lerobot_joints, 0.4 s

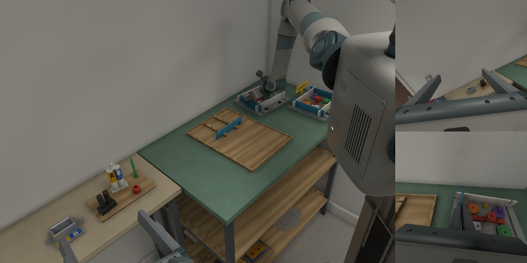R joints 30 98 -112 98 -28 -47 -11, 201 -863 54, 41 -65 -64, -85 -53 0, 5. L joints 29 36 2 114 -90 62 -44, 651 224 469, 57 -82 -7, -79 -53 -30, 128. Torso joints 882. Base. Camera 473 556 901, 1 -81 -59, -99 6 -9
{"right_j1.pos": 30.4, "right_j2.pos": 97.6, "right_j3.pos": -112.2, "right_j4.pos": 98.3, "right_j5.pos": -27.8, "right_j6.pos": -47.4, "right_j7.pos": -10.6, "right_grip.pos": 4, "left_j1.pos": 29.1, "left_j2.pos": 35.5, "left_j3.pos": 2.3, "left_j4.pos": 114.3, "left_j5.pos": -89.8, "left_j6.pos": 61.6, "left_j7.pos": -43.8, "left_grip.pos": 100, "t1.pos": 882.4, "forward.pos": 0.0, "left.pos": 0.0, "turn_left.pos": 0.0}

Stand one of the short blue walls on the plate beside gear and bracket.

{"right_j1.pos": 30.4, "right_j2.pos": 97.3, "right_j3.pos": -112.4, "right_j4.pos": 97.9, "right_j5.pos": -28.0, "right_j6.pos": -47.5, "right_j7.pos": -10.1, "right_grip.pos": 0, "left_j1.pos": 29.1, "left_j2.pos": 35.5, "left_j3.pos": 2.2, "left_j4.pos": 114.4, "left_j5.pos": -89.9, "left_j6.pos": 61.6, "left_j7.pos": -43.7, "left_grip.pos": 100, "t1.pos": 882.2, "forward.pos": 0.0, "left.pos": 0.1, "turn_left.pos": 0.0}
